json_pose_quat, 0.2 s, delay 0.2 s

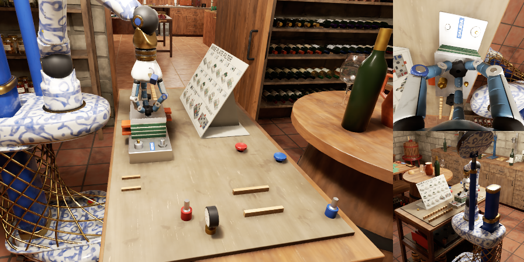R 373 -312 156, 0 1 -100, -93 36 1, 30, tips 0 -23 145, 19 12 145, -20 12 146. Base. Camera 329 -1116 479, 22 87 -45, 97 -22 4
{"arm": {"position": [0.373, -0.312, 0.156], "rotation": [0.001, -0.566, 0.825, 0.006], "gripper": 0.030, "thumb": [0.000, -0.023, 0.145], "index": [0.019, 0.012, 0.145], "middle": [-0.020, 0.012, 0.146]}, "base": [0.000, 0.000, 0.000]}

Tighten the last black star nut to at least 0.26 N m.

{"arm": {"position": [0.374, -0.311, 0.156], "rotation": [0.003, -0.629, 0.777, 0.006], "gripper": 0.032, "thumb": [0.000, -0.025, 0.145], "index": [0.021, 0.012, 0.146], "middle": [-0.022, 0.013, 0.146]}}
